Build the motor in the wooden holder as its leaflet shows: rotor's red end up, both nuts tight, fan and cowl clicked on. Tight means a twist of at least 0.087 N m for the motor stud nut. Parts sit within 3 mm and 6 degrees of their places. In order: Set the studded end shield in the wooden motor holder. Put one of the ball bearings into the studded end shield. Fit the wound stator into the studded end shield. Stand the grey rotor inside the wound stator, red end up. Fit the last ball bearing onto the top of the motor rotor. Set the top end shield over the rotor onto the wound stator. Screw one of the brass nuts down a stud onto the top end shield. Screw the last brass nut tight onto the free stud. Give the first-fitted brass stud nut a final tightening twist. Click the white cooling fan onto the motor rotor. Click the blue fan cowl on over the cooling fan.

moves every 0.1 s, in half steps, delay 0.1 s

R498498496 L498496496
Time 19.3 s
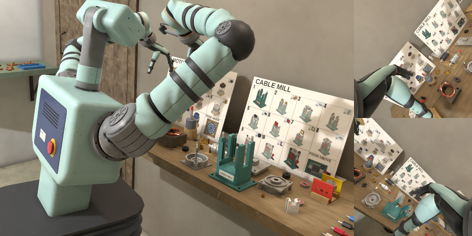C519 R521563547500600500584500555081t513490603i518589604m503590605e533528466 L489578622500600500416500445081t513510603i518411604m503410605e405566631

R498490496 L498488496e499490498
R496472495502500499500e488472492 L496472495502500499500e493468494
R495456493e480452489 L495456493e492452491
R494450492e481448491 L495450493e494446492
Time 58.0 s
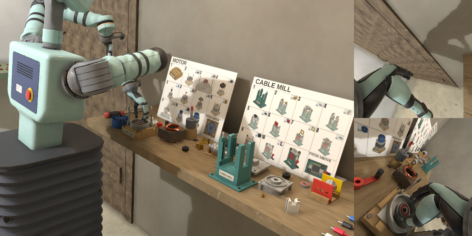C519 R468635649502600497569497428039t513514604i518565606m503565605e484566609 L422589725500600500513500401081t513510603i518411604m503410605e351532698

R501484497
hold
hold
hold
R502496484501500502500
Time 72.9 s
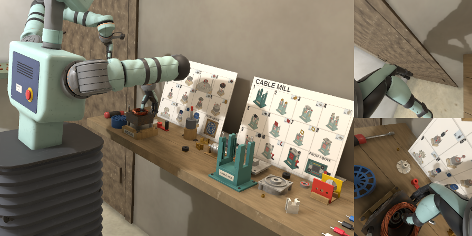C519 R474634654472590468566543561033t513517604i518563606m504562605e504568588 L422589725500600500513500401081t513510603i518411604m503410605e351532698

R500460496
R500450496
R498458496
R499470498
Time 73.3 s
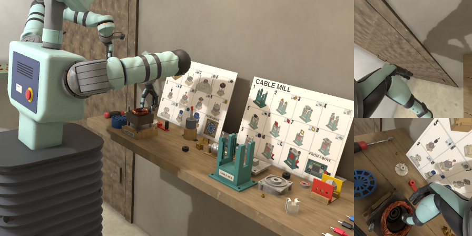C519 R474625654472591468567542562032t512517604i518561605m504561605e504563587 L422589725500600500513500401081t513510603i518411604m503410605e351532698

R501482497
R501492497
hold
hold
hold
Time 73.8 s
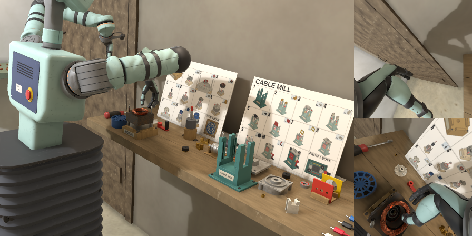C519 R474623654472590468566543561032t512517604i518561605m504561605e504560587 L422589725500600500513500401081t513510603i518411604m503410605e351532698

hold
R499498498
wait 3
Rt500499500i499502500
Rt500493501i499508501m500493497
Rt500484501i497518501m500482483
Rt500477499i496522499m501476467
Rt500478498i496519497m502483463
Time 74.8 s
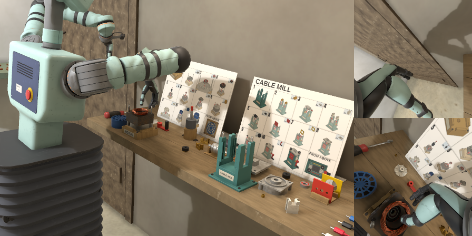C519 R474623654472590468566543561038t512511605i517570607m503553600e504561587 L422589725500600500513500401081t513510603i518411604m503410605e351532698

hold
Rm500498491
Rm500500496
Ri500501500
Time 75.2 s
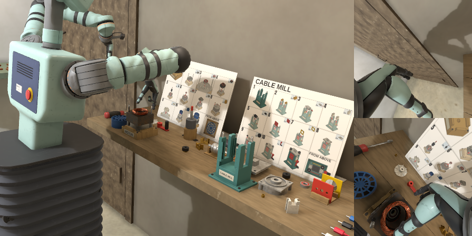C519 R474623654472590468566543561060t512490603i513588604m505536564e504561587 L422589725500600500513500401081t513510603i518411604m503410605e351532698

hold
R503496497t501503501i500492501
R511492495502506499500t501508501i500488497
R521488493505514496500t501511497i500489494
R540480487508524492500t500513492i500489488
